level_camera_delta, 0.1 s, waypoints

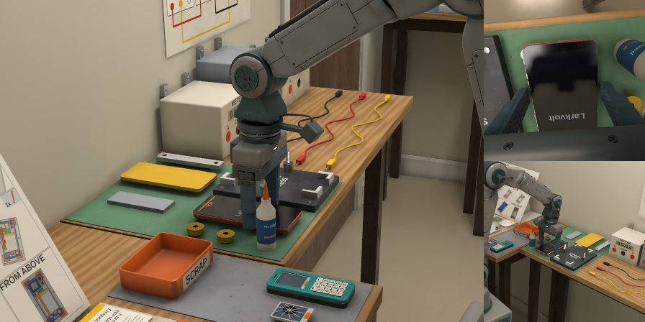R 19 514 1072, 0 100 0, -41 0 -91, 82. Base. Camera 539, -1 37 93, 100 2 0

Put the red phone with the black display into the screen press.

R500502500501499500500 B501500500
